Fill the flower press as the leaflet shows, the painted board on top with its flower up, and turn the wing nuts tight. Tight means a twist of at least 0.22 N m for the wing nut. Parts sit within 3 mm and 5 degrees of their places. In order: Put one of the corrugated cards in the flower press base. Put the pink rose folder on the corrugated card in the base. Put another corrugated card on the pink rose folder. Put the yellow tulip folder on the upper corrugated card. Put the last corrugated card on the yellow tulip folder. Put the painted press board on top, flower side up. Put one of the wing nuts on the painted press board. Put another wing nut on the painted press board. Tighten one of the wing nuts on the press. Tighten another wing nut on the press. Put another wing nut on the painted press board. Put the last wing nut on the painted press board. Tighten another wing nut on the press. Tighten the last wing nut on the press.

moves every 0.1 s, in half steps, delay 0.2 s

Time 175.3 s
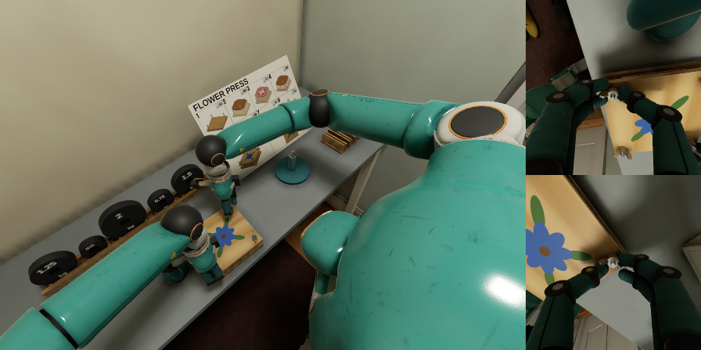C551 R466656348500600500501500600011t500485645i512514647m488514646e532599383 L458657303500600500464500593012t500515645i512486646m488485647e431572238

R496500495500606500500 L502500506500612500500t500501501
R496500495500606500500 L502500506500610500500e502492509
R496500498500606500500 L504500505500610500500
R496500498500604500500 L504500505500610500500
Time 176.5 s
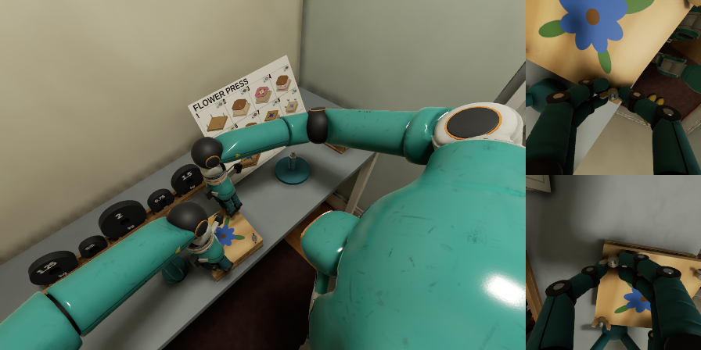C551 R463656347500600500571500430012t500485646i512515647m488514646e531608378 L460657305500600500587501451013t500516646i512486646m488486647e432569242

R497500502501568502500i500498499e498492504 L503500498500570500500
R497500502501562502500 L506500498500564500500m500503499
R497500502500542500500i500498499 L506500498500542500500
R497500500500518500500
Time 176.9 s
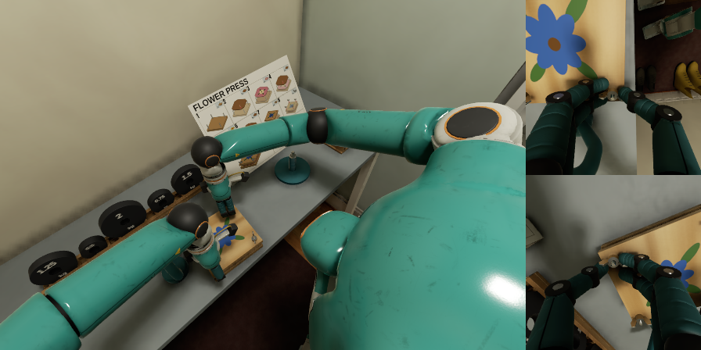C551 R463656348500600500525500403012t500485645i512515647m488514646e531609377 L460657304499600500547500412012t500515645i512486646m488485647e432569242

L506500501
Ri500498500
R497500500498502501500t500495500i500503500m500505500 L506500501499502498500t500505500i500495500m500499499
R497500500498494501500t500491500i500507500m500508500 L506500501499492498500t500510500i500492500m500494499
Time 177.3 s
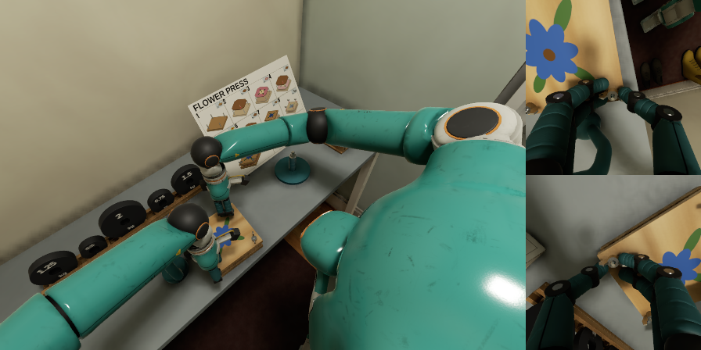C551 R463656348501600500514500401012t500485645i512514646m488514646e531608377 L460657304499600500538501407012t500515645i512486646m488485647e432568242

R497498500501482502500t500490500i500509500 L506498501500480497500t500511500m500492499
R497496500501470502500t500489501i500510501 L504496502500470497500t500511500m500491499
R498494497498464501500t500493501i500509501 L502492503502466499500t500505500m500492500
R499486498500472500500t500499500i500506500 L501480502500476500500t500499500
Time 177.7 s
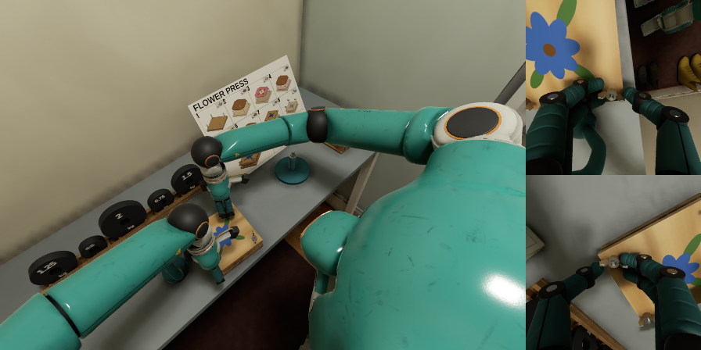C551 R463656348500600500523500403025t500477645i512519646m488521646e531608378 L461656304500600500547500412026t500524645i512480646m488481646e432569242

R502476499500486500500t500503500i500501500 L500464500500488500500t500504500i500493500m500491500e502472496
R503460500500492500500i500498500 L499450498502492503500t500512500i500484500m500486501
R504452502501496502500t500503500i500497500e498464514 L498446497504492505500t500521500i500477500m500480501
R501466502e500470513 L498462497e499504478
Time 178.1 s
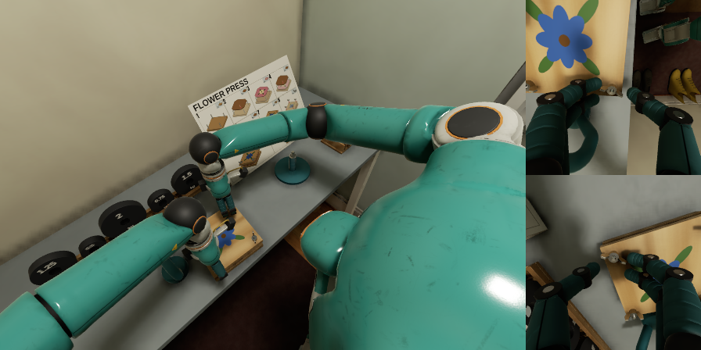C551 R463652348500600500539500408031t500475645i512525646m488522646e530606379 L461651305500600501560501420036t500527645i512476646m488473646e432566241

Le493546480
L499502498500500500500e491566484
Le495566486
Le499568488
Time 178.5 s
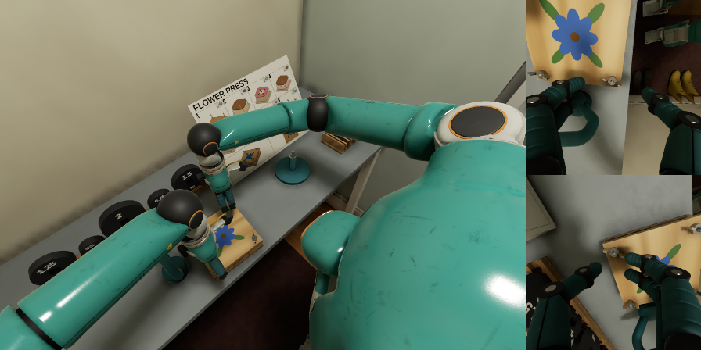C551 R463647348499600501540501408028t500477645i512523646m488522646e530601380 L461645304498600502563503422073t500546645i512456647m488455647e432567237

L500500500e501566492
Le505570494
Le508572497
R500498500 Le512568499
